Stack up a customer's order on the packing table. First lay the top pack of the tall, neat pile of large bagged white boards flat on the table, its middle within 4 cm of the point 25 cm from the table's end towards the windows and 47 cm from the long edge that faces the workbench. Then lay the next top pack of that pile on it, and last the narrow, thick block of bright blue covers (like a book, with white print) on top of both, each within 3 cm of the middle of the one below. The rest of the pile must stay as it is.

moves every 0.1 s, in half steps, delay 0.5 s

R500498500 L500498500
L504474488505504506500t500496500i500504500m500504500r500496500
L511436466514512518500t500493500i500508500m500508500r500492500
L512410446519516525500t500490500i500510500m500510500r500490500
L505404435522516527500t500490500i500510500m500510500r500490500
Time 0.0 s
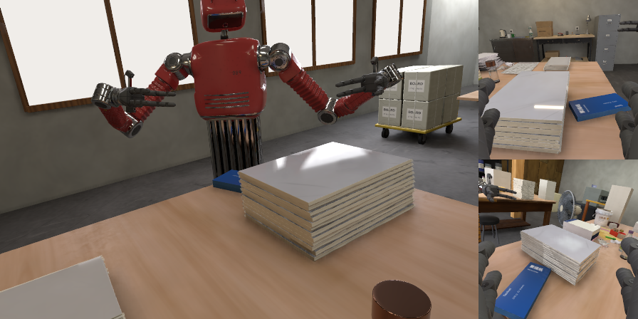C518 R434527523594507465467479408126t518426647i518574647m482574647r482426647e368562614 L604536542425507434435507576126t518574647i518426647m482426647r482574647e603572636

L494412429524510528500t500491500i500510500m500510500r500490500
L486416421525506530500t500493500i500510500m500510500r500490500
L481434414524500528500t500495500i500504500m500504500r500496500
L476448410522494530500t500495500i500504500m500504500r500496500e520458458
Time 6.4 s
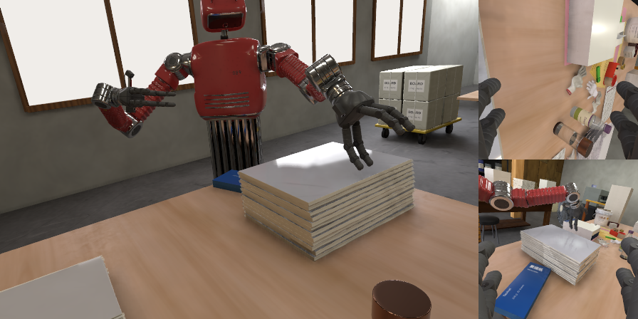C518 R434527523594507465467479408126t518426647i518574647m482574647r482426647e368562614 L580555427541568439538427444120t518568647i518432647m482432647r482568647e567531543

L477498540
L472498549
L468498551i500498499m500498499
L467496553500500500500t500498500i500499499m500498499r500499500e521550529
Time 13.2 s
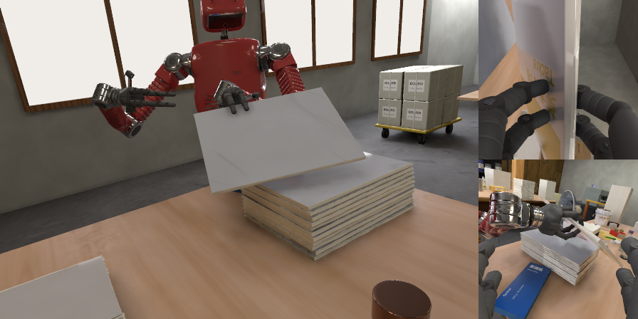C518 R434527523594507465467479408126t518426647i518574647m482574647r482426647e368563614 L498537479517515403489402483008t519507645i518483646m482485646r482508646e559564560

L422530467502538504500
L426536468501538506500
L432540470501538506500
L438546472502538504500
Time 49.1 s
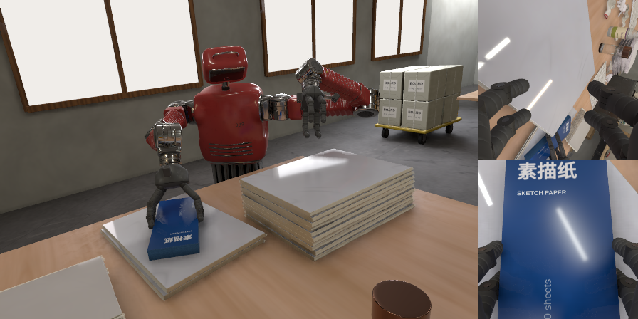C518 R452599444507588452401500486112t518436647i518564647m482564647r482435646e423564548 L557556496491564423505424436060t518538646i518462647m482462647r482538647e625556578

Ri500508499m500512499r500491500
Rt500496500i500505500m500507500r500493500
Ri500502500m500501500
Rr500501501
Rr500503501
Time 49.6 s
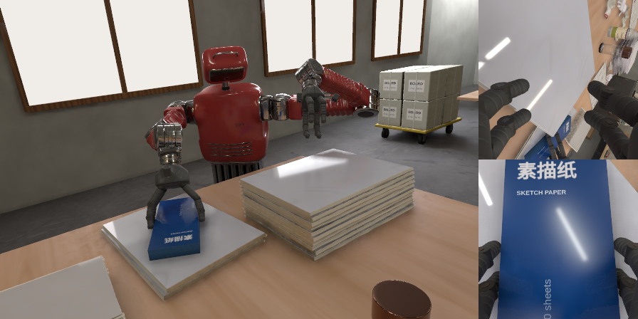C518 R453599444506588452401500486119t518432647i518567647m482567647r482431646e423564548 L557556496491564424505424436060t518538646i518462647m482462647r482538647e625556578

Rm500499500
Rr500503501
Rr500503500
hold
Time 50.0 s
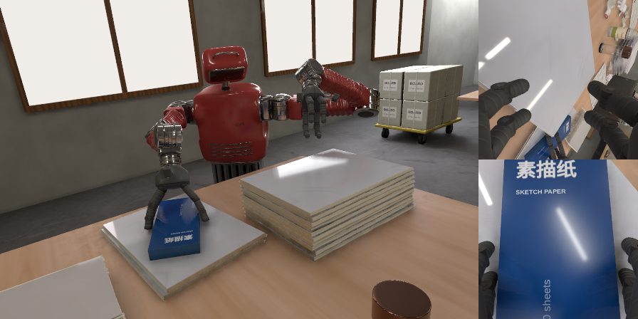C518 R453600444506588452401500486126t518426647i518574646m482575646r482422646e423564548 L557556496491564424505424436060t518538646i518462647m482462647r482538647e625556578

Rr500503500
hold
hold
Rr500501501
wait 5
Rr500500501
hold
hold
hold
Rr500501500
R500490503
R499468504
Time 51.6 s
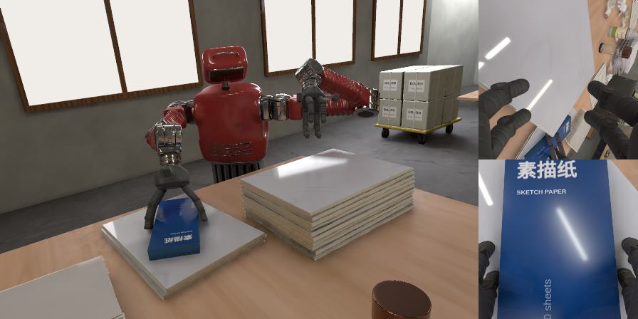C518 R453599444507588452401500486126t518426647i518574646m482574646r482426647e423564548 L557556496491564424505424436060t518538646i518462647m482462647r482538647e625556578

R499440507
R499418514500500500500
R499408524r500499499
R495408532
R495410539503500500500
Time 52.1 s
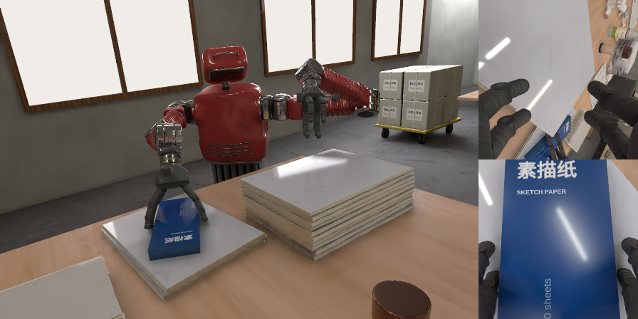C518 R453599444507588453401500486126t518426647i518574646m482574646r482427647e423564548 L557556496491564424505424436060t518538646i518462647m482462647r482538647e625556578

R494418541e476468502
R496432538e476472502
R497462523502500501500
hold
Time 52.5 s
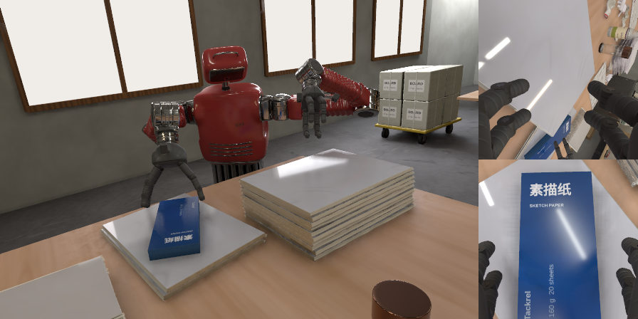C518 R452582447507588452401500486126t518426647i518574646m482574646r482427647e422558548 L557556496491564424505424436060t518538646i518462647m482462647r482538647e625556578

R502496501
hold
hold
hold
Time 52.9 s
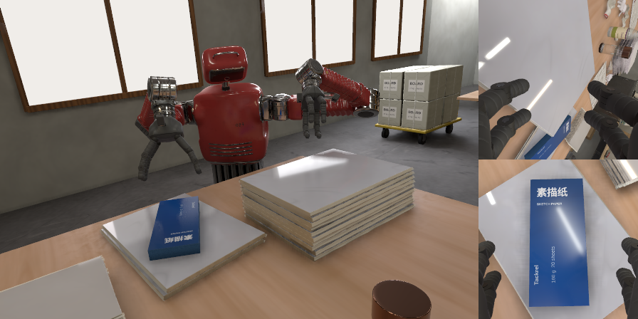C518 R451567455506588453401500486126t518426647i518574646m482574646r482426646e416552549 L557556496491564424505424436060t518538646i518462647m482462647r482538647e625556578

hold
hold
hold
hold
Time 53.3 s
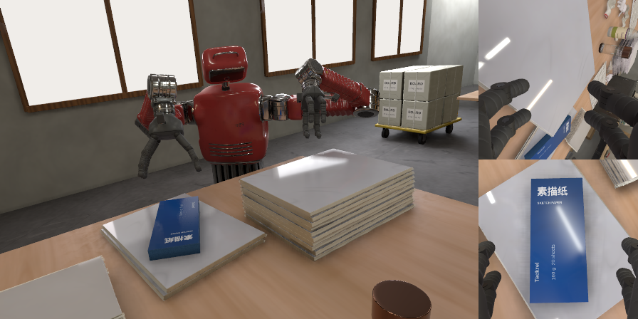C518 R451567455506589454401500486126t518426647i518574646m482574646r482426646e416551549 L557556496491564424505424436060t518538646i518462647m482462647r482538647e625556578

hold
hold
hold
hold
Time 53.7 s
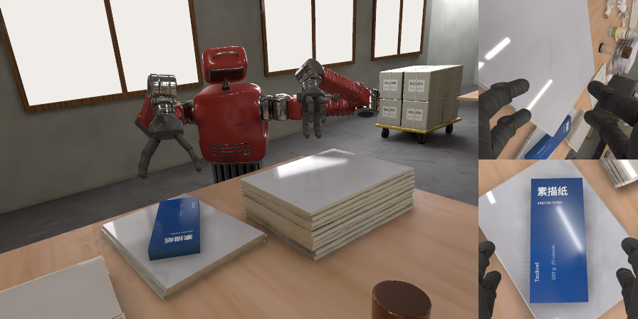C518 R451567455506589454401500486126t518426647i518574646m482574646r482426646e416551549 L557556496491564424505424436060t518538646i518462647m482462647r482538647e625556578

hold
hold
hold
hold
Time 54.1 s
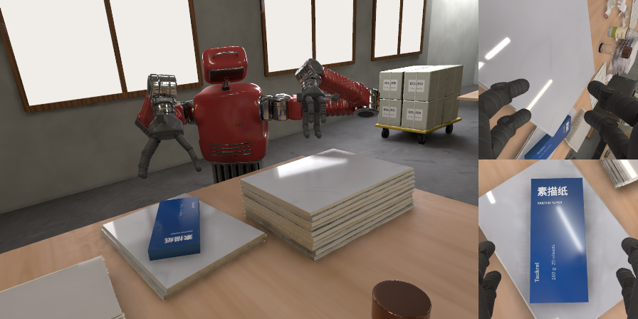C518 R451567455506589454401500486126t518426647i518574646m482574646r482426646e416551549 L557556496491564424505424436060t518538646i518462647m482462647r482538647e625556578

done
